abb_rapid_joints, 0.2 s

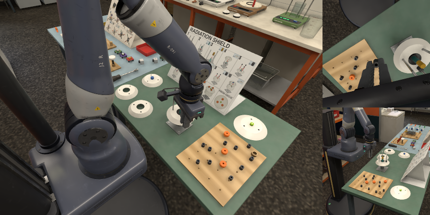R joints 18 18 120 -1 42 -2, 332 -87 160, -1 -1 -100, 26 97 -1, 13. Torso joints 584. Base. Camera 11 -330 644, 45 52 -72, 77 -64 2
MoveAbsJ [17.5,18.2,120.1,-0.7,41.9,-2.1], vmax, fine, tool0;
g_MoveTo 12.8;
Set_torso [583.8];
Set_base [0.0,0.0,0.0];

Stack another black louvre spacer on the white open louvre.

MoveAbsJ [10.7,14.3,115.7,-0.2,50.5,4.4], vmax, fine, tool0;
g_MoveTo 9.1;
Set_base [0.0,-0.1,0.0];
